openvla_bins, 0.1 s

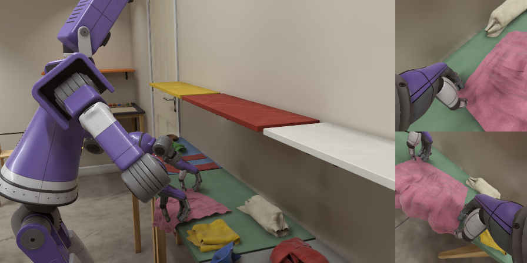R -81 294 1318, 2 98 22, 91 -10 39, 24, tips 15 27 124, 21 66 125, 4 66 126, -13 66 122. L -31 244 1624, 4 97 22, -97 9 -21, 26, tips 15 -26 124, 21 -67 125, 4 -67 125, -13 -68 121. Base. Camera 605, -2 -98 -22

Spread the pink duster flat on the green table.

128 128 127 128 128 128 64 128 128 128 128 128 128 128 128 128 128 128 128 128 128 128 128 128 128 69 129 127 128 128 128 128 128 128 128 128 128 128 128 128 128
